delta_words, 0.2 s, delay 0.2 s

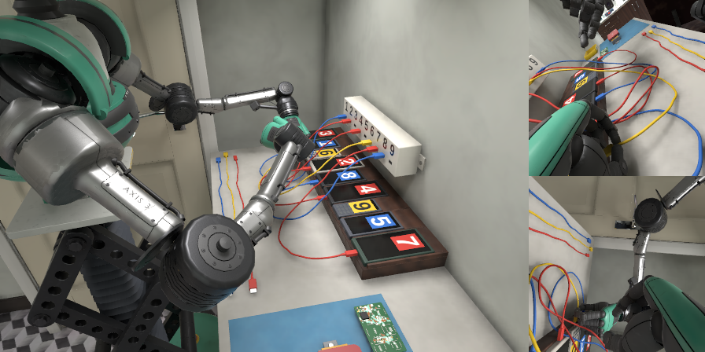R 35 409 801, 43 57 70, -78 -15 61, 11, tips 15 28 125, 15 65 125, 6 44 74, -10 40 66, -22 39 59. L 53 535 947, 1 98 -18, -25 17 95, 0, tips 18 -38 106, 20 -53 108, 7 -44 68, -10 -41 61, -21 -40 55. Base. Camera 1418, -3 52 85, 100 6 0

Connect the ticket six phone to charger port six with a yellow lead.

R right 0 open 1t500500500i500501500m500500499r500500500l500500500 L right 3 down 1 away 3 tipaway 0t501496498i501504498m500500500r500500500l500500500 B500500500
